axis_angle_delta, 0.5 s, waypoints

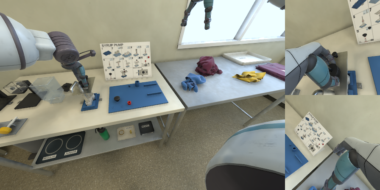R 600 -620 411, 0 0 -100, 100 0 0, 119, tips 21 -14 152, 30 130 154, 6 130 155. L 819 0 142, 0 2 -100, -99 -14 0, 43, tips 23 -26 153, 34 -89 154, 9 -91 154. Base. Camera 220 -45 478, 62 -40 -68, -54 -84 0

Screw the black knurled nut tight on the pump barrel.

right position: 0.0 0.0 0.0; rotation: -0.66 0.75 -0.11 0.3; thumb: 0.0 0.0 0.0
left position: 0.1 0.1 0.1; rotation: -0.15 -0.01 -0.99 5.7; gripper: 2.9; thumb: 0.0 -1.3 -0.2; index: -0.1 0.5 -0.1; middle: 0.0 0.8 -0.2
base: 0.0 0.0 0.0
